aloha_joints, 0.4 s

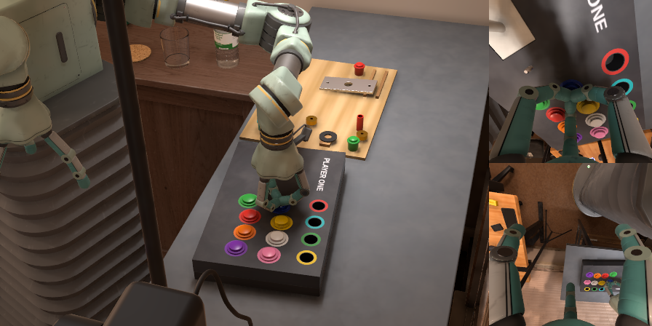R joints 103 42 -72 138 -107 125 146, 302 -171 275, 0 0 -100, 0 100 0, 142, tips 0 -82 147, 71 41 147, -71 41 147. L joints 70 41 -76 103 -143 116 54, 488 206 61, 1 0 -100, 84 54 0, 0, tips 0 7 130, 7 -2 131, -5 -3 131. Torso joints 410. Base. Camera 1208 -625 1022, -55 57 -61, 74 67 -5
[1.230, 0.709, -1.319, 1.792, -2.490, 2.017, 0.937, 0.00, 0.000, 0.007, 0.130, 0.007, -0.002, 0.131, -0.005, -0.003, 0.131, 1.795, 0.737, -1.253, 2.401, -1.869, 2.180, 2.541, 1.00, 0.000, -0.082, 0.147, 0.071, 0.041, 0.147, -0.071, 0.041, 0.147, 0.410, 0.000, 0.000, 0.000]

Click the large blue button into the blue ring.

[1.224, 0.705, -1.327, 1.779, -2.489, 2.012, 0.931, 0.13, 0.000, -0.005, 0.120, -0.013, 0.008, 0.111, 0.013, 0.007, 0.111, 1.797, 0.736, -1.258, 2.391, -1.871, 2.182, 2.532, 1.00, 0.000, -0.082, 0.147, 0.071, 0.041, 0.147, -0.071, 0.041, 0.147, 0.409, 0.000, 0.000, 0.000]
